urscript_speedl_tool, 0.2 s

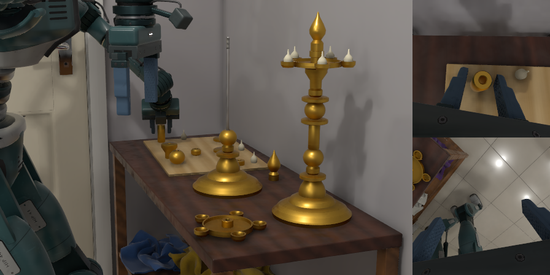R -110 179 1068, 1 100 0, -27 1 -96, 110. L -141 430 2035, -3 77 64, 100 -1 7, 38. Base. Camera 1199, 0 22 98, 100 0 0

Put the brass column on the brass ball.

speedl(in_tool([0.000, 0.000, 0.000, 0.00, 0.00, 0.00]), a=5) # right
rq_move(0) # right
speedl(in_tool([0.000, 0.000, 0.000, 0.00, 0.00, 0.00]), a=5) # left
rq_move(255) # left
set_base([0.000, 0.000, 0.00])
